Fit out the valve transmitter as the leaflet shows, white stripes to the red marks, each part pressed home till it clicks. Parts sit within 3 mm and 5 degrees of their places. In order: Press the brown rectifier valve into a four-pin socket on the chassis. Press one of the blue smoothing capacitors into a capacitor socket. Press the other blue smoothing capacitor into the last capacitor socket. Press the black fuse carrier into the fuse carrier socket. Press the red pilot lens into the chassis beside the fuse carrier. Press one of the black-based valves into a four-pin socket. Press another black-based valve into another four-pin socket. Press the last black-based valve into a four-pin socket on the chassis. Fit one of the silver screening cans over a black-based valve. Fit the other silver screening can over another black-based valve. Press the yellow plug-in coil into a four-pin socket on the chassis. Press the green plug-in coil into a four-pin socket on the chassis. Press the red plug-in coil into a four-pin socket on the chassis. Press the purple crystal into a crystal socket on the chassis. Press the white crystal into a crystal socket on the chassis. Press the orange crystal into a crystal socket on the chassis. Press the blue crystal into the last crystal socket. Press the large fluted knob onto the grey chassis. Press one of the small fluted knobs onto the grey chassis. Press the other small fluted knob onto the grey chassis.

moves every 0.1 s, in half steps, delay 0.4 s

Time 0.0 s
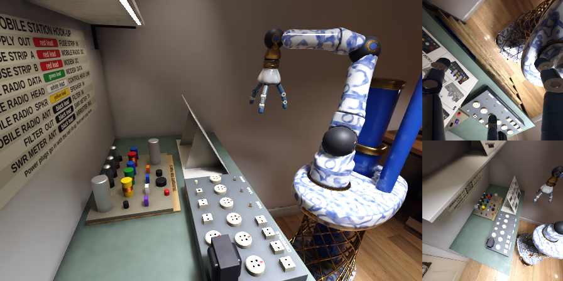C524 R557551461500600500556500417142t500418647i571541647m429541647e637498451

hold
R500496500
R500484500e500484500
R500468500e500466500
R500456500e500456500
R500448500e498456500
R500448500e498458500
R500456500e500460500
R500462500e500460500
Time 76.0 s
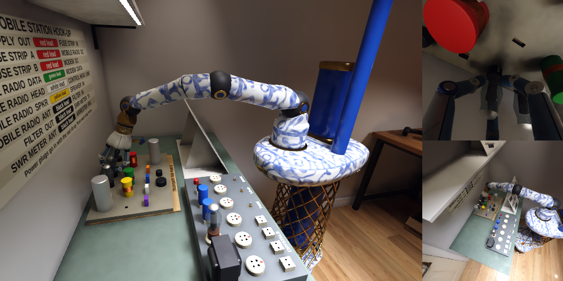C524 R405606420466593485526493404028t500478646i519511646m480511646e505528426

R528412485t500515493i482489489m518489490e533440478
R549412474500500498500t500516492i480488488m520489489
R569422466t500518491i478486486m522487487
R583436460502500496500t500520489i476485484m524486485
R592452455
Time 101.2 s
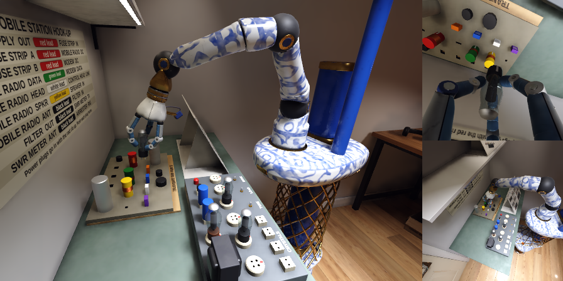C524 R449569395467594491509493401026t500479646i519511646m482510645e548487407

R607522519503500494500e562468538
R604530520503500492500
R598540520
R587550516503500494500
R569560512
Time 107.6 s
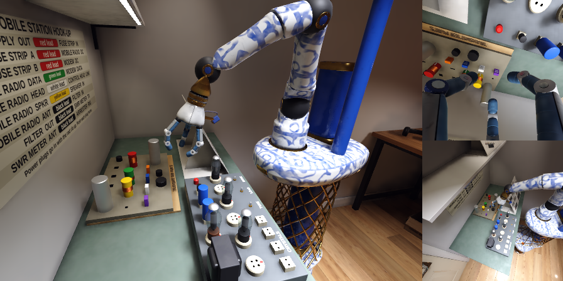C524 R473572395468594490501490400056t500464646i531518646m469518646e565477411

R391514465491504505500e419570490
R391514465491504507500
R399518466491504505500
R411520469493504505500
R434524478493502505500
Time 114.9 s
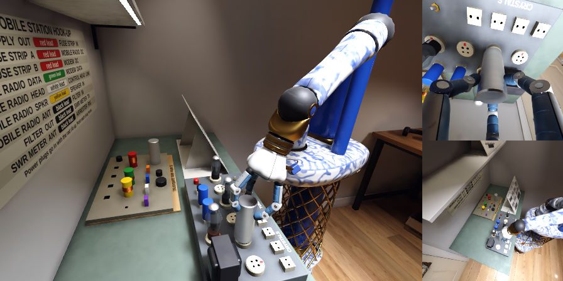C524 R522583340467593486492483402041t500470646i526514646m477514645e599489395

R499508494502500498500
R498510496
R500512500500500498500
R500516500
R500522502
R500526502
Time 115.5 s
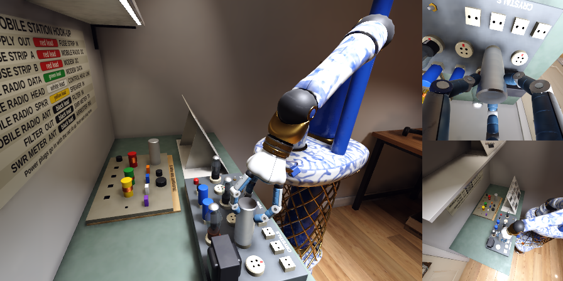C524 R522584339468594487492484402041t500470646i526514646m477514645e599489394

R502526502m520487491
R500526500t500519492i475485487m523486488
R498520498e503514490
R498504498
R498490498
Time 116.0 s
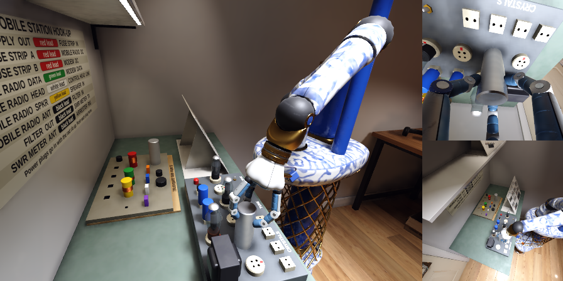C524 R522588340468594486492483402041t500471645i525515645m476514645e597490393

R498488498
hold
hold
Rt500516495i480489492m517490492
Rt500505499i493496498m506497498
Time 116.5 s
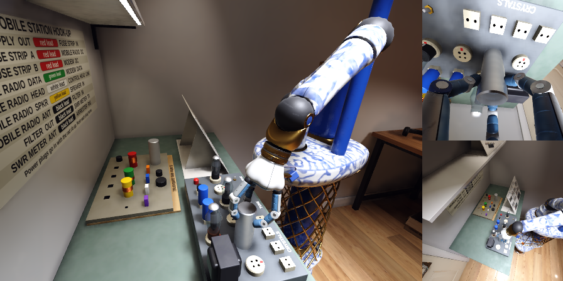C524 R522588339469594487493484402041t500470645i525515645m476513646e598491393

Rt500499500i500501500m499500500
Ri501501500m499501500
Rt500499499m498501499
Rt500499499i501501499m498501499
hold
Rm499501500
hold
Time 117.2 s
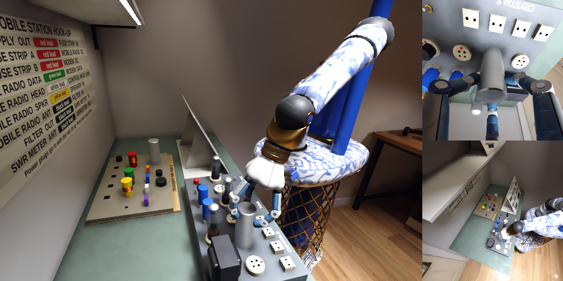C524 R522587339469594487492483402045t500467646i527516646m475514646e598491393

Rt500500501i501501501m497502501
Rt500499501i502501501m496503501
hold
Ri502501501
R500496500t500498500i502501500m498501500
R500478502i502501500
R498454502
R493430509
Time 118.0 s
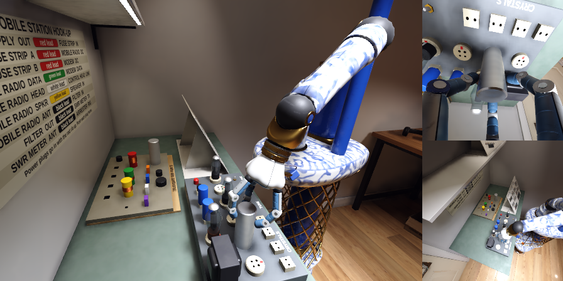C524 R522587339468594487492483402052t500466646i529517646m471517646e598491393

R486416518500502498500
R473414537502502496500e488468535
R459420554503502494500e480466536
R448436568503504494500e467466536
R438452579503504492500e460472533
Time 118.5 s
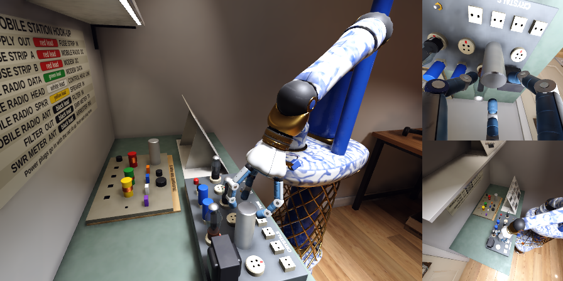C524 R522577340468594487492483402056t500464646i531518646m469518646e599487397

R434466585503504492500
R433476587503504492500
R433486589503504492500
R431494590505506493500e453494508
R431500590505506493500e452502500
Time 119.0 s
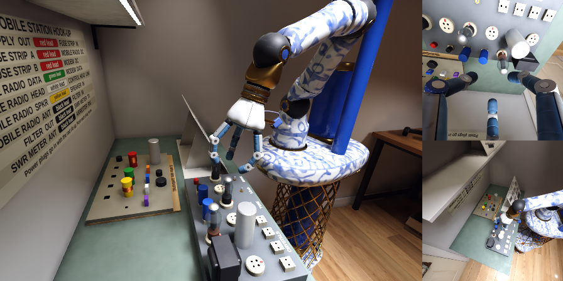C524 R510558356473596489489485402056t500464646i531518646m469518646e592478407

R433504591503504492500e446504500
R431508590503504492500
R431510590503504492500
R433512589503504492500
R433512591503506494500e432522494
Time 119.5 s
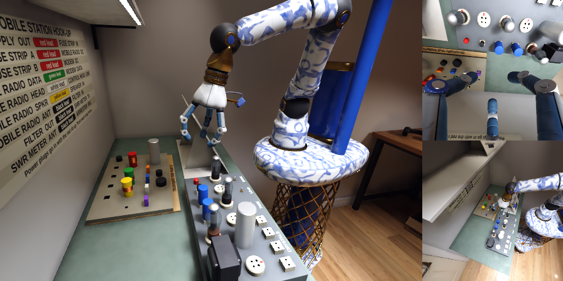C524 R492555380480598492484489402056t500464646i531518646m469518646e578475412

R433512591505506495500
R433514589505504495500
R433516591503504492500
R433518591503504492500e414540514
R433524589503504494500e415546518
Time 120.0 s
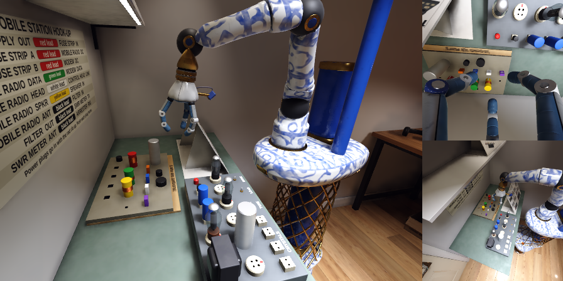C524 R473558404487599495479492402056t500464646i531518646m469518646e560478412

R433530587503504494500e416548526
R436540583503504494500e417552534
R440550579502504496500e423556537
R452560565500504496500e436556533
R464564548
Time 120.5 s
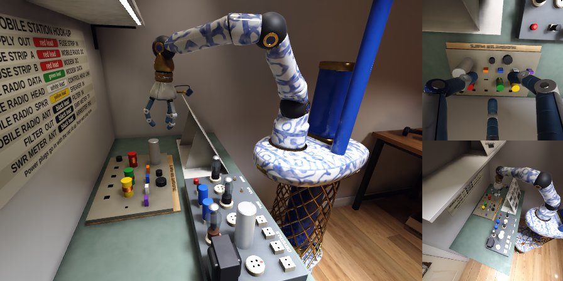C524 R455563428494600498475497403056t500464646i531518646m469518646e537488415

R479558528
R490546513502500502500
R498526504
hold
R500500498500500500500
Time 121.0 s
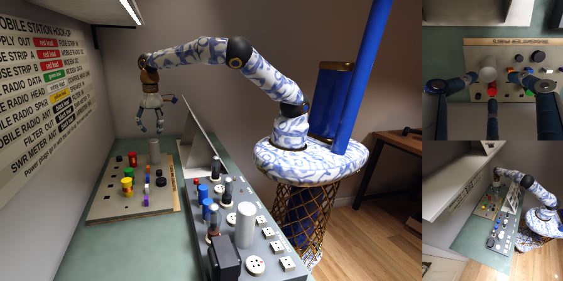C524 R441577447500600499472499404056t500464646i531518646m469518646e517503424

hold
hold
R500516500
R498532500
R498538500
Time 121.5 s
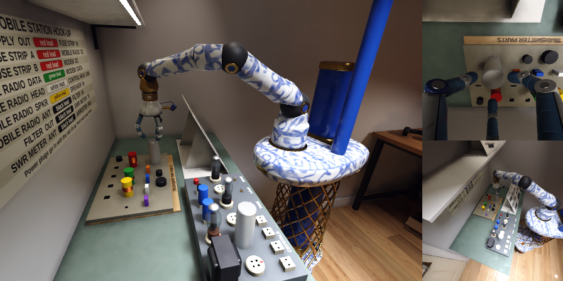C524 R439583449500600500472500404056t500464646i531518646m469518646e515506425

R500536500
R500526500
R500514498
hold
hold
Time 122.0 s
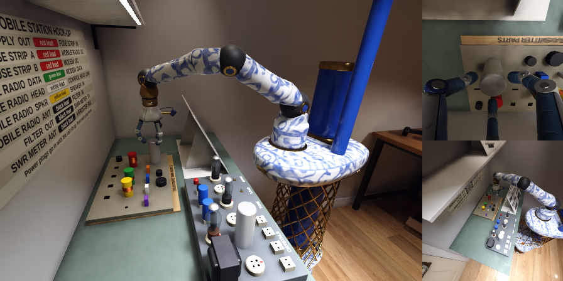C524 R439591449500600500472500404056t500464646i531518646m469518646e514509425

R500500500
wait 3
Rt500504500i496498500m504498500
hold
Rt500504500
Rt500504500i496498500m504498500
Rt500504500i497498500m504498500
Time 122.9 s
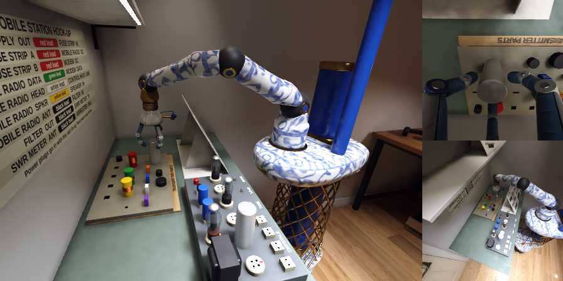C524 R439593448500600500472500404056t500464646i531518646m469518646e514509424

Rt500504500i497498500m504498500
Rt500499500i501500500m504498500
Rt500504499i495497498m505497498
Rt500512496i484491494m515491494
Rt500521492i475486488m523486488
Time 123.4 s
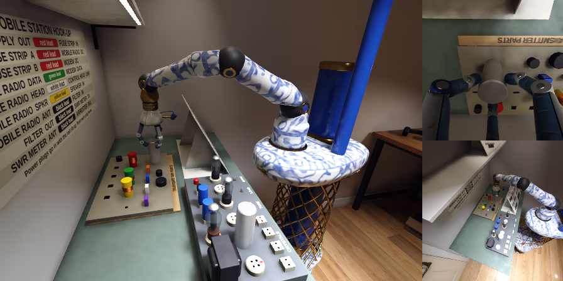C524 R439593448500600500472500404044t500470646i526516646m474515646e514509424

R502486500t500522490i474485486m525485486
R504466497t500521491i475485487
R514446486e520476488
R527432473
R539424458i476484487
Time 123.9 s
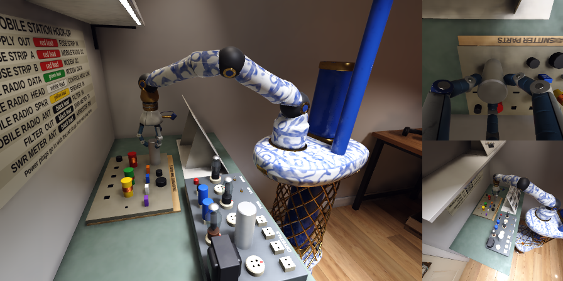C524 R439593448500600500472500404040t500471646i524515646m477513646e514509424

R551424448
R557428440
R562428437e570450470
R562430437e572454472
R562432437e571456482
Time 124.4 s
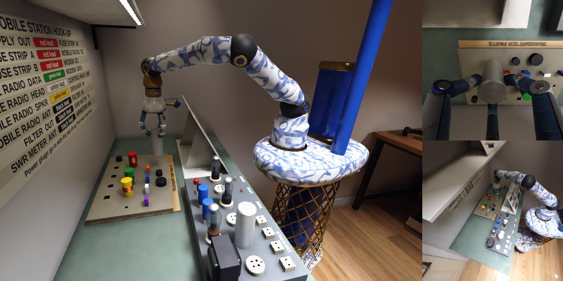C524 R446576441499600500472500404040t500472646i524515646m477513646e521500421

R562432435e570460490
R562430435e569464494
R562430435e566468500
R562432437e564470504
R564432437e560474507
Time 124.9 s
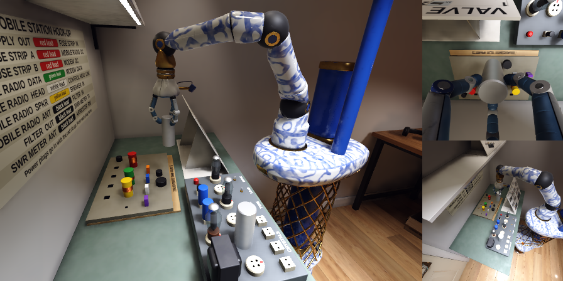C524 R462557425499600500472500404040t500472646i525515646m477513646e541486414

R564432435e557476509
R564436433e551480510
R565438429498500498500e547484510
R569444428e545488509
R571450428e541490507
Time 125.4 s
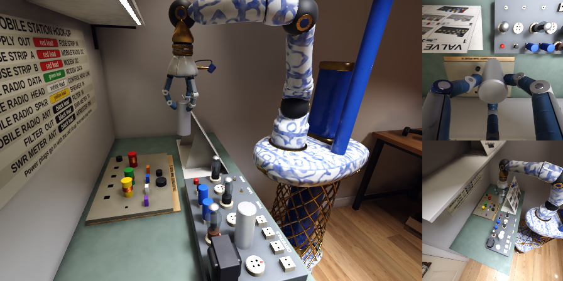C524 R479539408499600501472500404040t500472646i525515646m477513646e559477414

R573464426e540492505
R576482422e538496501
R571514426
R562550439
R543580459i476483487m524486487
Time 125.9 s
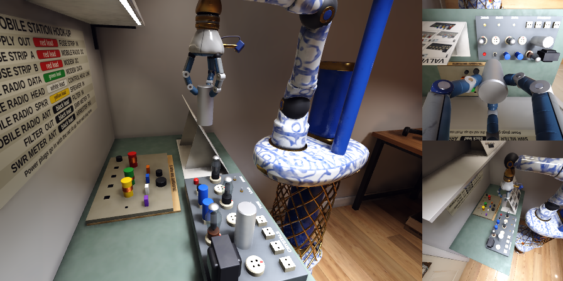C524 R498524390499600500472500404040t500472646i525515646m477513646e573473417

R525598479e520506486
R511600491500502500500e513510479
R502594498e507510479
R500580502e500510480
R500560502e500508484
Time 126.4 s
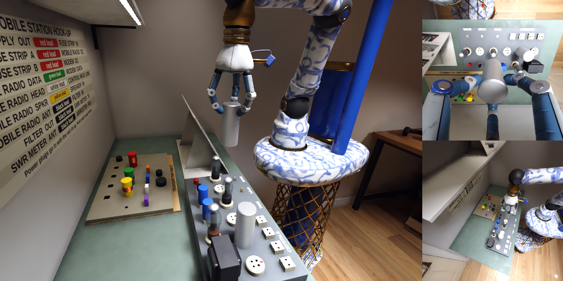C524 R513536374500600501472500404040t500472646i525515646m477514646e582472417

R500536502e499506490
hold
R500502500
hold
hold
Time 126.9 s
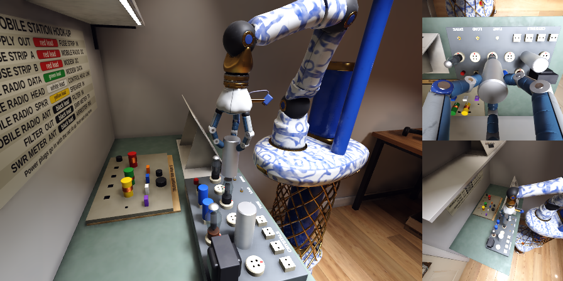C524 R514558373500600501471501404040t500472646i525514646m477514646e583475410

R498508504
R495518505500500498500
R498534504
R500548502
R502558502
R500562502e497518471
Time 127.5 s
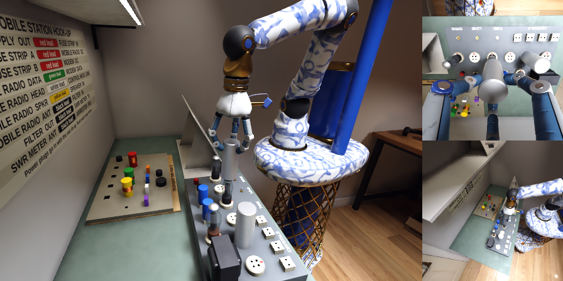C524 R514559374500600501471500404040t500472646i525514646m477514646e583476410

R500560502
R500554502
R500540502500500502500
R500526500
R500516500
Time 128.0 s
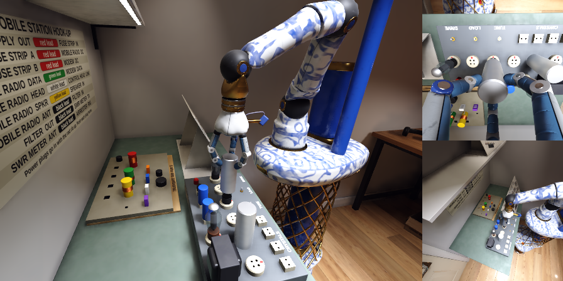C524 R514573374501600501472501404040t500472646i525514646m477514646e581479405

R500512502
R500516502m523485487
R502522500
R500526500
R500524502
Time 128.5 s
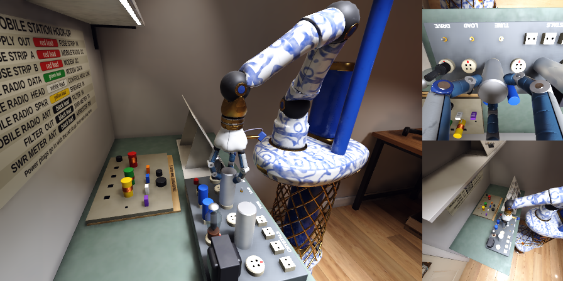C524 R513583374500600501471501404040t500472646i525514646m477514646e579482401

R500524502i475486487m524486487
R502518502
R502504502
R500490502
R500490502
